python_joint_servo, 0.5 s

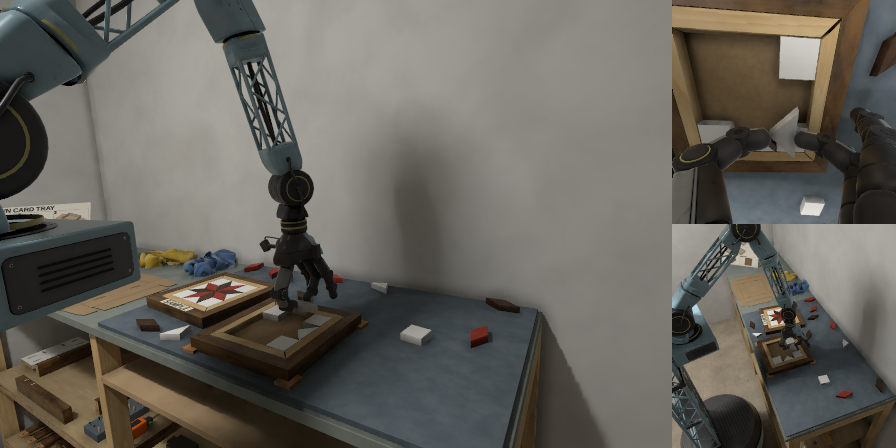R joints 7 43 -9 123 26 14 -28, 580 -140 82, 3 -1 -100, 98 -20 3, 28, tips 0 -28 158, 30 95 176, 0 23 160, -30 95 176. Torso joints 666. Base. Camera -181 -535 420, 92 36 -17, 36 -93 -4
arm.servo_j([0.127, 0.754, -0.159, 2.140, 0.460, 0.243, -0.489])
arm.gripper.move(0.028)
arm.move_thumb(0.000, -0.028, 0.158)
arm.move_index(0.030, 0.095, 0.176)
arm.move_middle(0.000, 0.023, 0.160)
arm.move_ring(-0.030, 0.095, 0.176)
torso.move(0.666)
base.move(0.000, 0.000, 0.000)

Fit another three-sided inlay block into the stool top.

arm.servo_j([0.064, 0.796, -0.170, 2.084, 0.486, 0.257, -0.454])
arm.gripper.move(0.013)
arm.move_thumb(0.000, -0.024, 0.156)
arm.move_middle(0.000, 0.016, 0.157)
